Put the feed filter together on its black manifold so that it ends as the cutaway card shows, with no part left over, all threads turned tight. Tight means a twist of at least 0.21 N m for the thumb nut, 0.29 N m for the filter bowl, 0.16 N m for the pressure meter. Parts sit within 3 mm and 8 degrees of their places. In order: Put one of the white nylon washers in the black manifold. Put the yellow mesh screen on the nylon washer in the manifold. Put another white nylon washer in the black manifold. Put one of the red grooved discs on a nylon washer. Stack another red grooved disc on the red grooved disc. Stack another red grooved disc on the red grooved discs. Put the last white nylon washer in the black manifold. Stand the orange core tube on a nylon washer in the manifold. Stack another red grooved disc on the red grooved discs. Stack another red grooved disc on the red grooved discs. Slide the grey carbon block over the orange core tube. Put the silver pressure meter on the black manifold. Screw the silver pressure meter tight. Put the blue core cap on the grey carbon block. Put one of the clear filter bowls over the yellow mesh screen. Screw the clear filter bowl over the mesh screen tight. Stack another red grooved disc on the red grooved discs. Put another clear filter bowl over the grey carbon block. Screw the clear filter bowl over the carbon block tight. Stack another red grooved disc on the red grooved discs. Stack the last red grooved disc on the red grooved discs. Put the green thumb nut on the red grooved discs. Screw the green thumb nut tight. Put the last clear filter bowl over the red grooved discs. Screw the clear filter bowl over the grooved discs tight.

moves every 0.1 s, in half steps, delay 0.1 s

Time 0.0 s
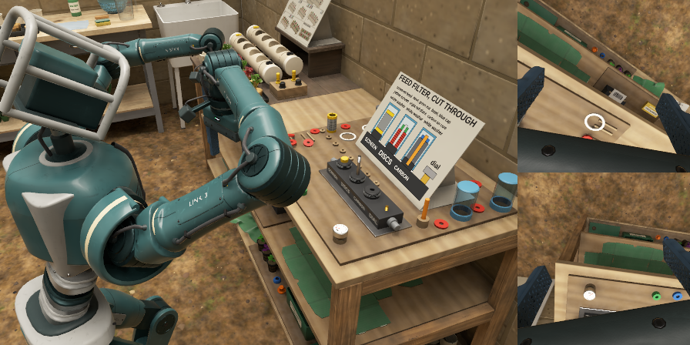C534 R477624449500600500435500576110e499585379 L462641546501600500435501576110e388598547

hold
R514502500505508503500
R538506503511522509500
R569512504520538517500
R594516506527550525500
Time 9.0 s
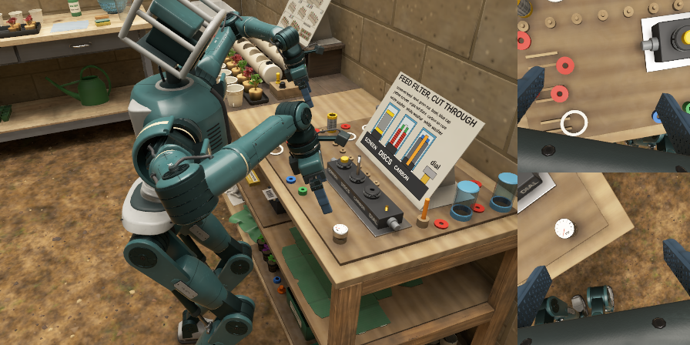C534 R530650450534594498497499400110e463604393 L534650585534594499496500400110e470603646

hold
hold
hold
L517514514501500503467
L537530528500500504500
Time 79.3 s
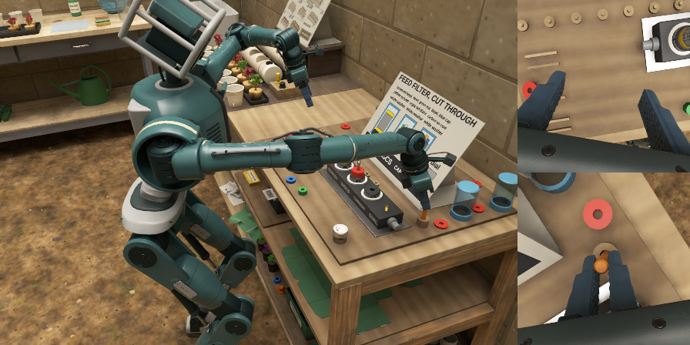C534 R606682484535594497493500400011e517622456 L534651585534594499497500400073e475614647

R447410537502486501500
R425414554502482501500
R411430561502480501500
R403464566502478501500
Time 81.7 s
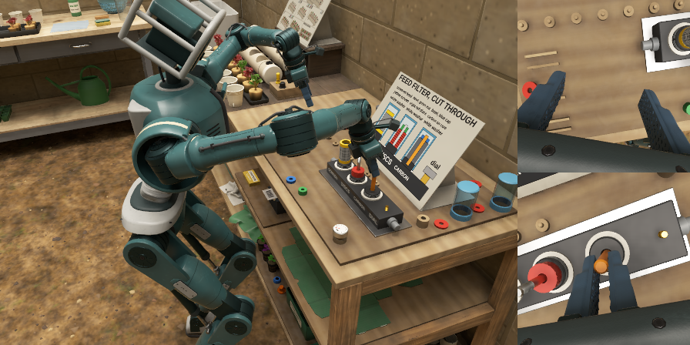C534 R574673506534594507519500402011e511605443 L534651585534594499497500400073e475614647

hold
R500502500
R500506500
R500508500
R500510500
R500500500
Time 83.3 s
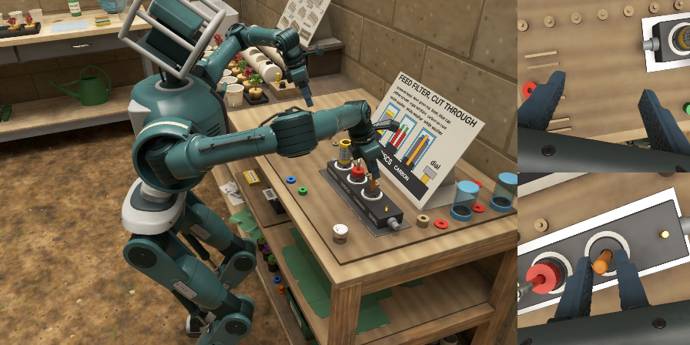C534 R574674506534594507519500402023e511605443 L534651585534594499497500400073e475614647

hold
R500476500 L493518519494486506480
R499448497 L485540542488468511500
R493418488 L474564569484450518500
R482408476 L470578583479440522500
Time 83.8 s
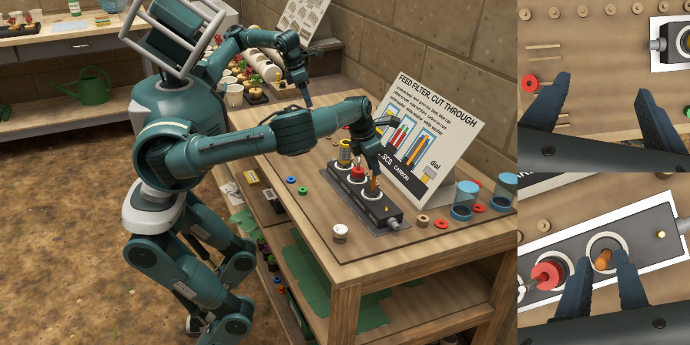C534 R573664505534594507519500402023e509601442 L532659593527596498517493402053e469619650

R461418449500506500500 L467588593475432524500
R442442427500510500500 L464588593477430525500
R431470408500512500500 L464586589477432525500
R425490402500512500500e432486406 L469580582478436524500
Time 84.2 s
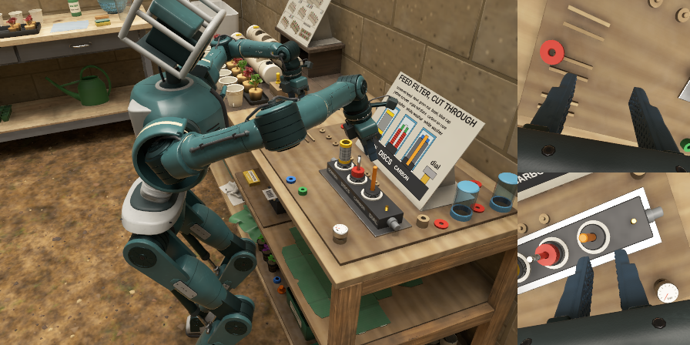C534 R562651491535594505514500401023e499594427 L525677612512599490564484425053e453629655

R424500401499512502500e428496408 L477564566484450518500
R422500402499512502500e423506410 L483546549490464512500
R424500401501512503500e420520413 L492522523494482506500
R425502402499512502500e414528416 L497506508498494503500
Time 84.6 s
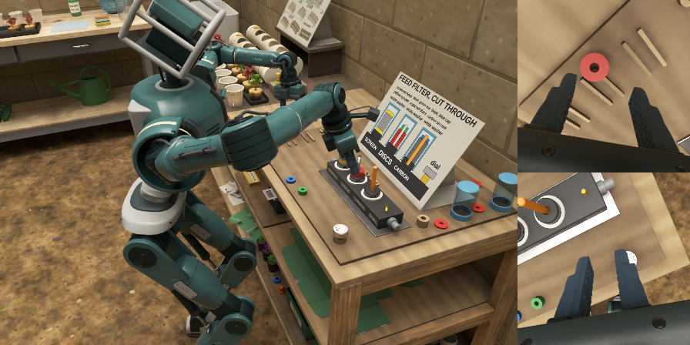C534 R548651473535594503507500400023e483595408 L521687622506598483583486446053e446632655

R427502406499512502500e413536425 L500500500
R433502416499510502500e416542434
R448502433499508502500e433540452
R462502452499506502500e453530470
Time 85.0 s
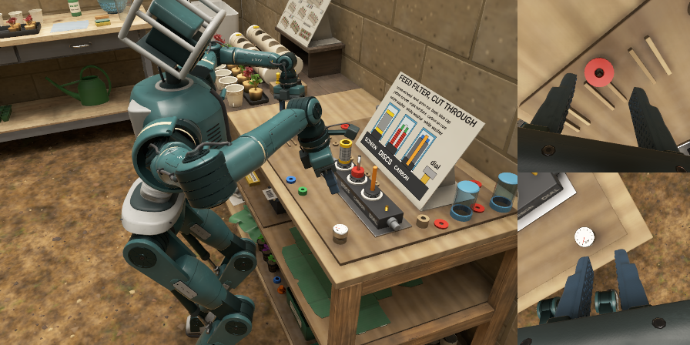C534 R533651453535594500498501400023e466604395 L521687622505598482584486447053e446632655

R480502473
hold
hold
hold
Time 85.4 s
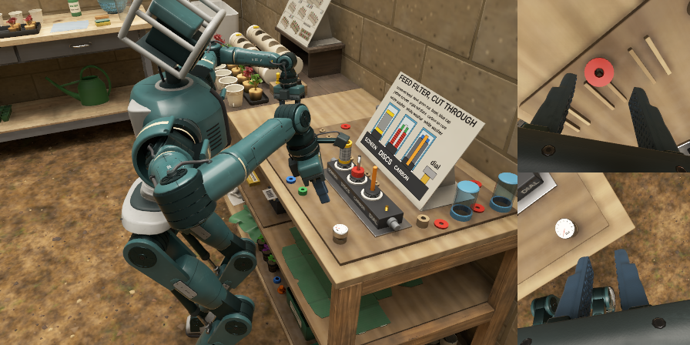C534 R530651450535594499497500400023e463606393 L521687622505598483584486447053e446632655

L498518496
L497536491499500502500
L497544491
L497544491501500503500
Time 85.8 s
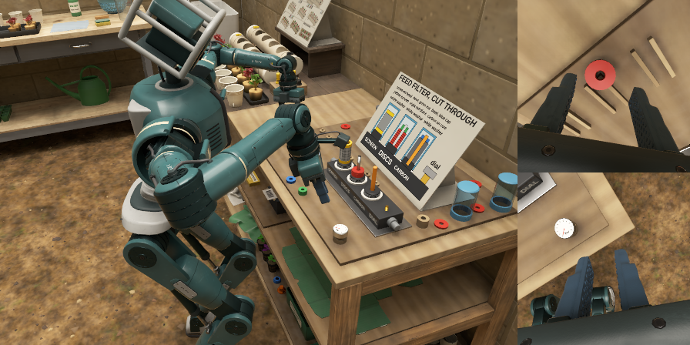C534 R530651450534594499497500400023e463606393 L520693621504598482584487447053e447632655

L497538493
L499530494
L500526496
L500524496
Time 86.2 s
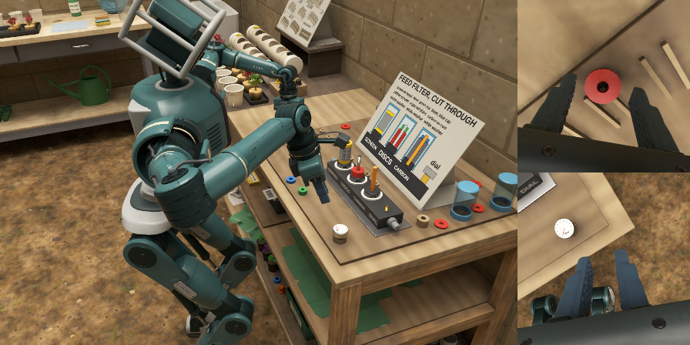C534 R530651450534594499497500400023e463606393 L520700620503598483584488447053e449632655

L499514497
L501504498
hold
L500500500
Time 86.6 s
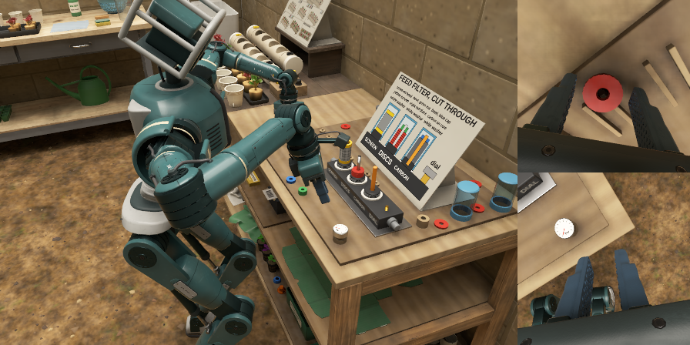C534 R530651450534594499497500400023e463606393 L520702619504598483584488447053e450632655

L500500500500500500476
hold
hold
hold
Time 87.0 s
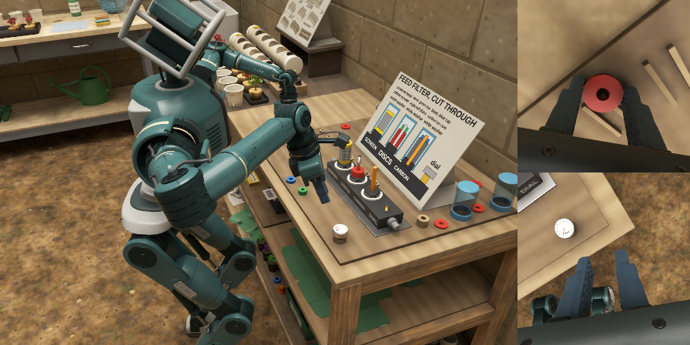C534 R530651450534594499497500400023e463606393 L520702619504598483584488447037e450632655

hold
hold
L505478492
L512456477500502500500
L526442448504508498500
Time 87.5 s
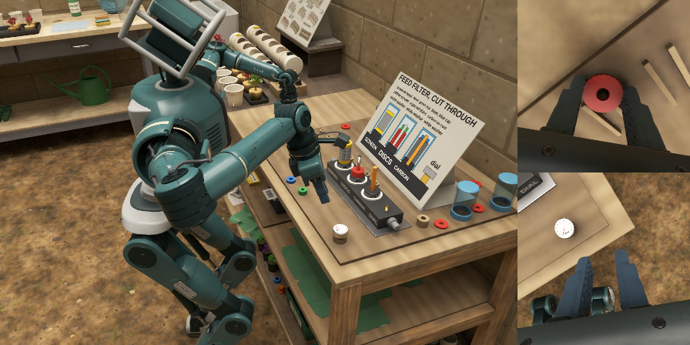C534 R530651450534594499497500400023e463606393 L521699618504598483584487447037e451631655

L540436423508516495500
L547432409510518495500e590466479
L549430405509518497500e599452471
L549430405510516495500e601448461
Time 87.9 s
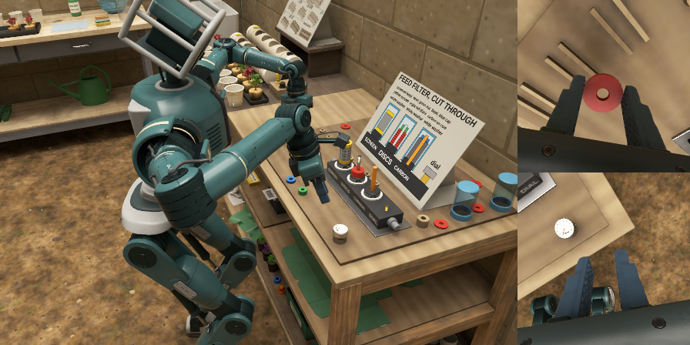C534 R530651450534594499497500400023e463606393 L530684599505599489576489436037e468625651

L548434403510516495500
L552438400509518494500
L555442395508518495500
L554450394510518495500
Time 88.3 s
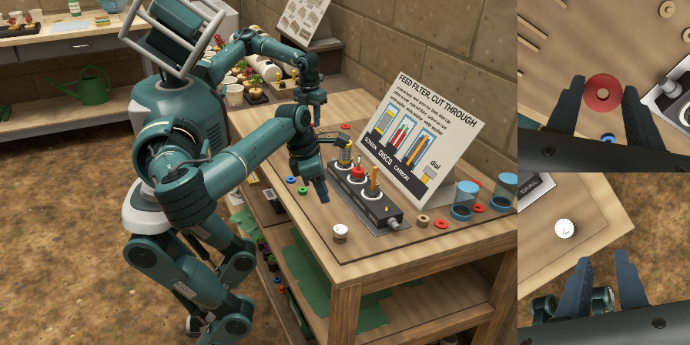C534 R530651450534594499497500400023e463606393 L541670579507600495567492426037e489614639

L556458391510518495500
L557466389509518494500
L557474389509516494500e569466392
L559480386509516494500
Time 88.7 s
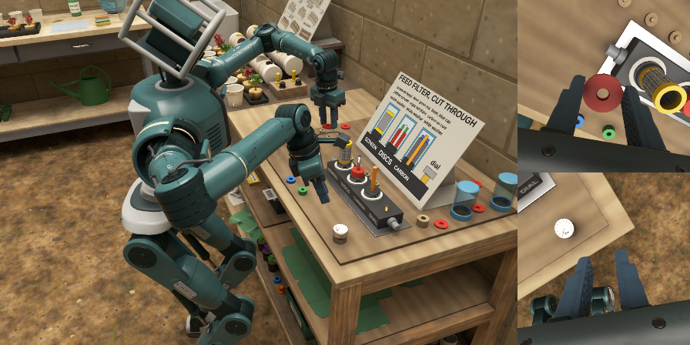C534 R530651450534594499497500400023e463606393 L551664558510599501558495419037e506607617

L559486386509516494500
L556498391509518494500
L551508402509518494500
L538520429506512494500
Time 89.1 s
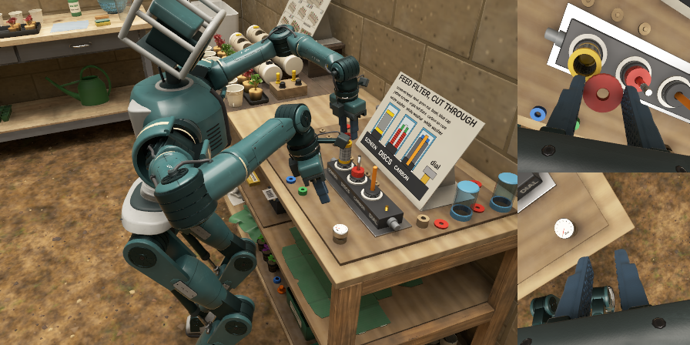C534 R530651450534594499497500400023e463606393 L563661535514599507548499412037e516606592

L525530457
L513524484
hold
hold
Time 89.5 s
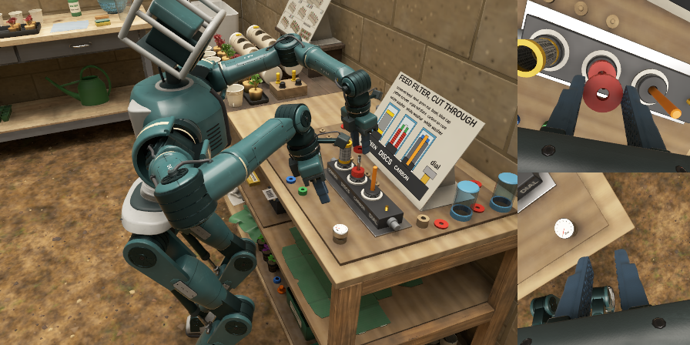C534 R530651450534594499497500400023e463606393 L567666526516598508545500411037e518608585

hold
L503506499
L503514499
L500518500
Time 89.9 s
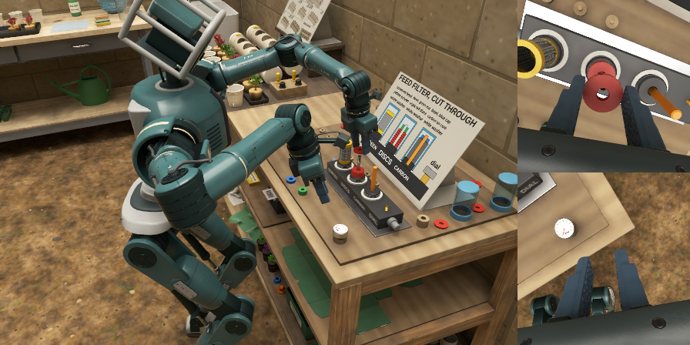C534 R530651450534594499497500400023e463606393 L567667526516598508545500411037e518609585

L500520500
L500522500
L500526500
L500534500
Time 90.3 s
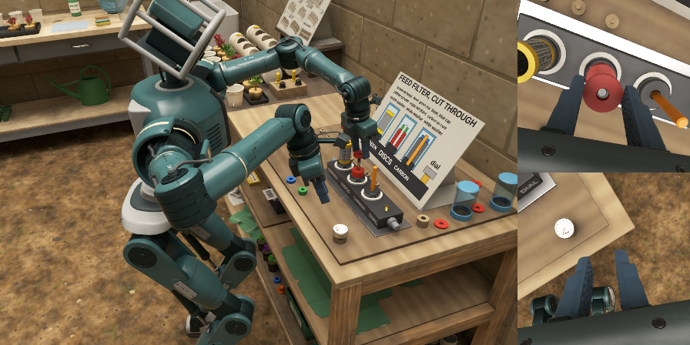C534 R530651450534594499497500400023e463606393 L567671526516598508545500411037e519611585

L500542500
L500542500
L500536500
L500526500
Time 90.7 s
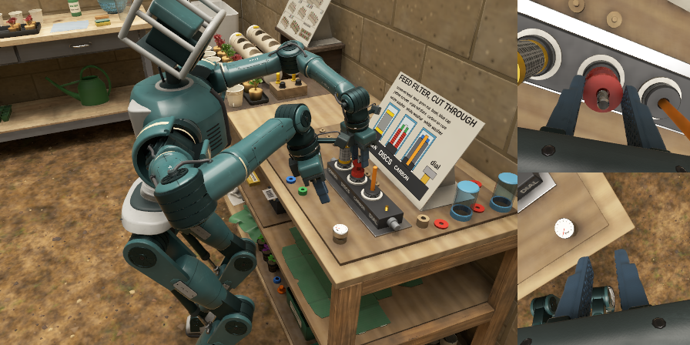C534 R530651450534594499497500400023e463606393 L567679526516598508545500411037e520615585

L500520500
L500510500
hold
hold
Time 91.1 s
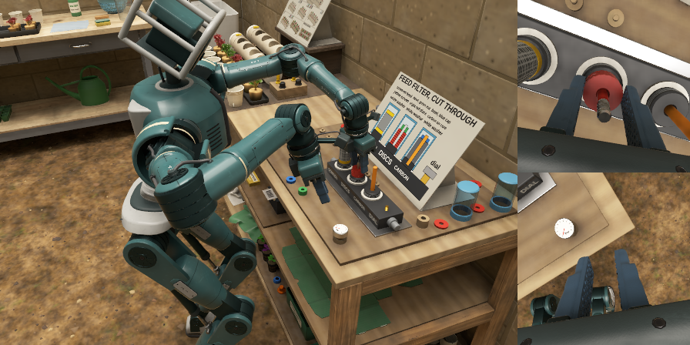C534 R530651450534594499497500400023e463606393 L567682526516598508545500411037e520616585

L500502500
L500502500500500500512
hold
hold
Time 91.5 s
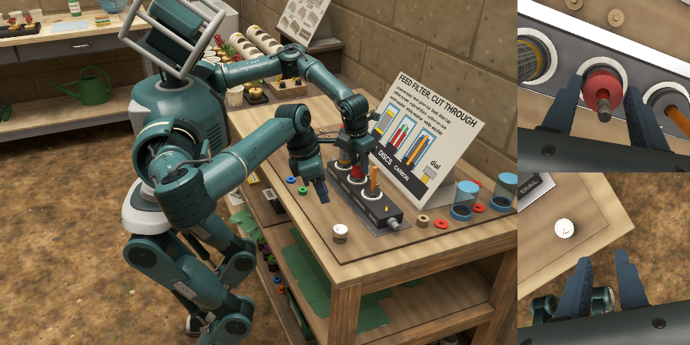C534 R530651450534594499497500400023e463606393 L567683526516598508545500411049e520616585

hold
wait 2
L500474500500500500504
L501446503
L502418516
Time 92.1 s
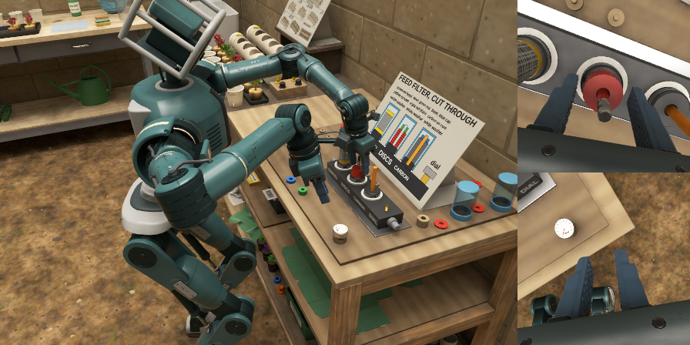C534 R530651450534594499497500400023e463606393 L567679526516598508545500411053e519614586

L503406535
L505418570499492502500
L505444599499484502500
L509470620500482500500e471480581
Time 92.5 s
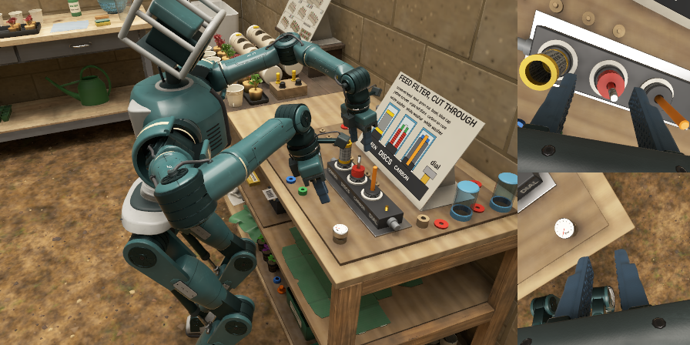C534 R530651450534594499497500400023e463606393 L568661540516598508550499413053e515607596

L508490624502482501500
L509504627502484501500
L510510628500484500500
L508518624500484500500
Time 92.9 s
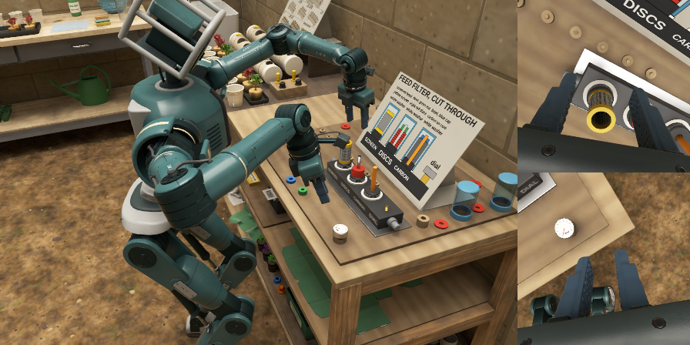C534 R530651450534594499497500400023e463606393 L570661566515598510560499420053e509607613

L508526624502482501500
L509534620502482501500
L509540620500482500500
L508548617500484500500
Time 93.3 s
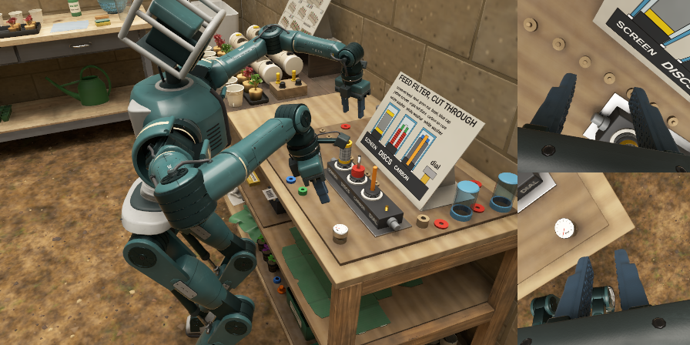C534 R530651450534594499497500400023e463606393 L572666589513598512568500427053e502612626

L507552614500484500500e474522536
L507556611500484500500
L506558609500484500500
L506558606502484501500
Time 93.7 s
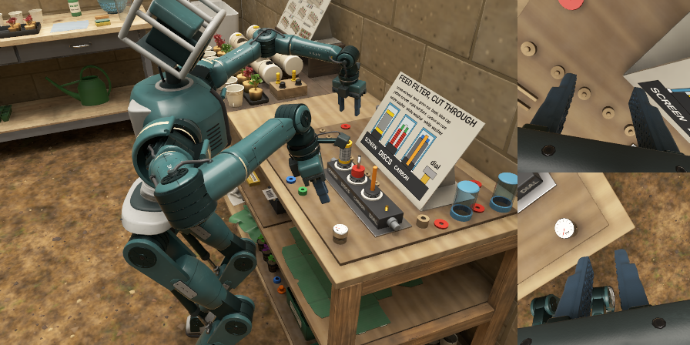C534 R530651450534594499497500400023e463606393 L574679615511599513577500437053e497618633

L507552597502484501500
R500500500 L505542577500488500500
L503530554500492500500
L502514527501496498500
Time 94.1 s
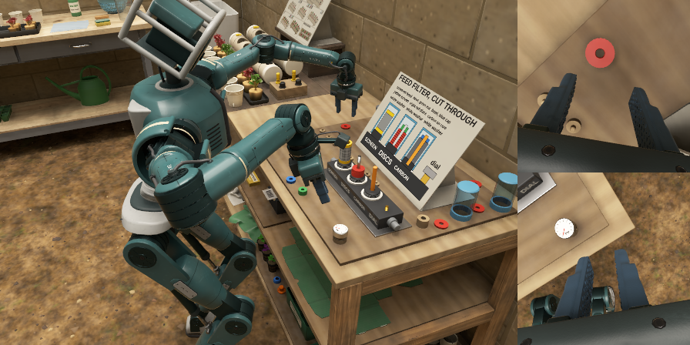C534 R530651450534594499497500400023e463606393 L575688632509599514583500444053e496623634

L502504508
hold
hold
hold
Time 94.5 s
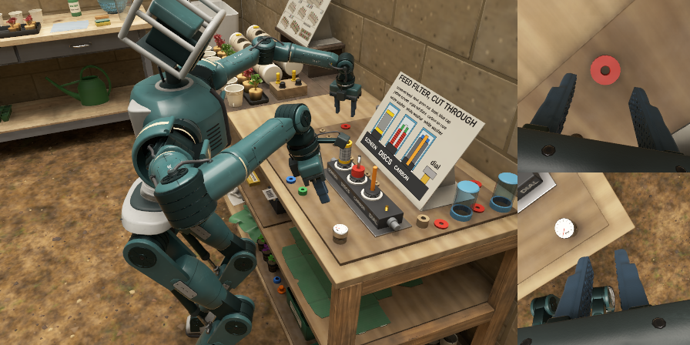C534 R530651450534594499497500400023e463606393 L575689633510599514583500444053e496623634

hold
hold
L501500498
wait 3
L502518501
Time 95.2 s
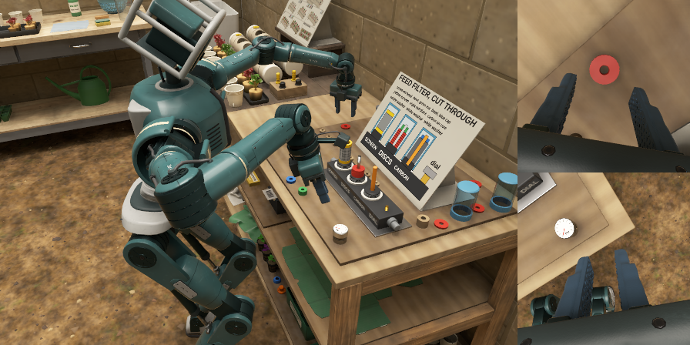C534 R530651450534594499497500400023e463606393 L575689633510599514583500444053e496623634

L504536505
L507546507
L507542507
L504536505
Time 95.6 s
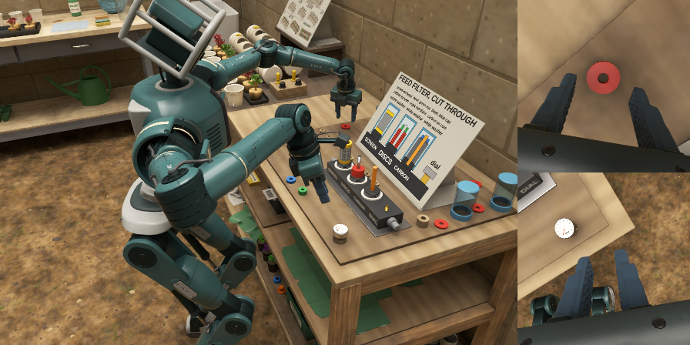C534 R530651450534594499497500400023e463606393 L577698634509599514583500445053e498627633

L502528504
L502526504
L502524504
L501516503
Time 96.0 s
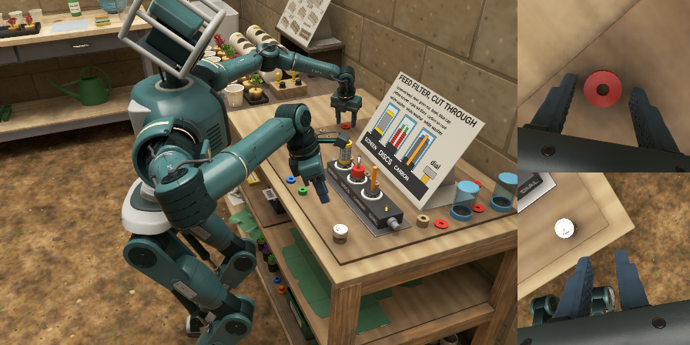C534 R530651450534594499497500400023e463606393 L577703635509599514583500444053e499630632

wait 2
L500500500
hold
L500500500500500500476
hold
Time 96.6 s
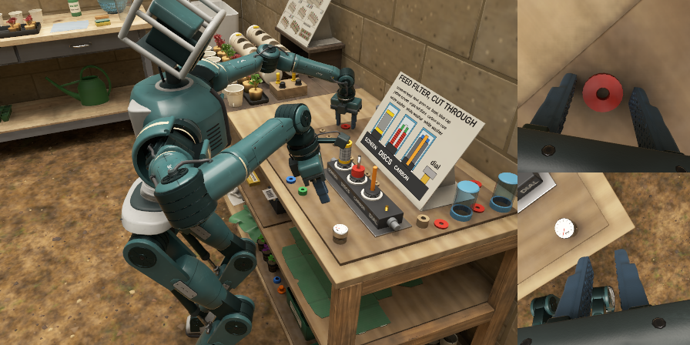C534 R530651450534594499497500400023e463606393 L577703635510599514583500444044e499630632

hold
hold
hold
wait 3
L500478488
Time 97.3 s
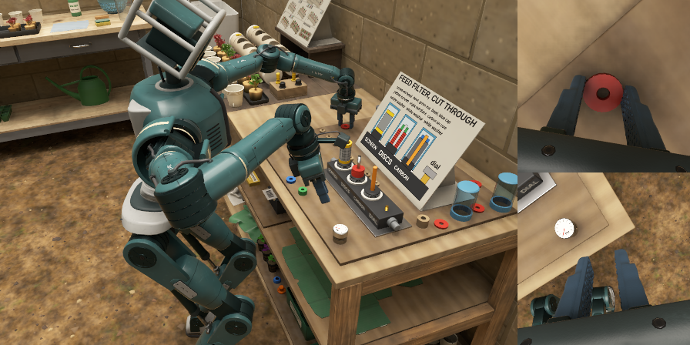C534 R530651450534594499497500400023e463606393 L577703635510599514583500444037e499630632

L498456470
L495438437500508500500
L492434409500516500500e499456497
L494428391500518500500e505454489
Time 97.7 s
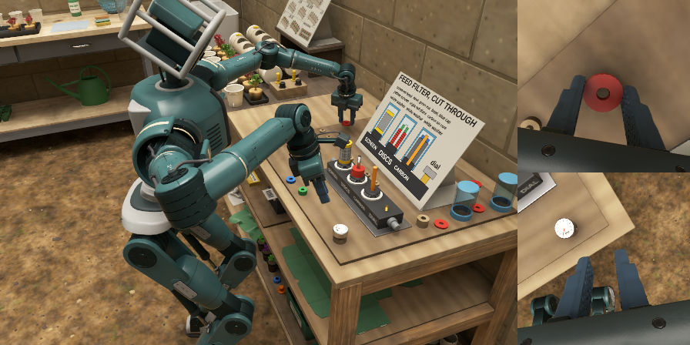C534 R530651450534594499497500400023e463606393 L576692624511598514580500440037e498624632

L493426386499518502500
L491428385499518502500
L489432384499516502500
L489436381500516500500
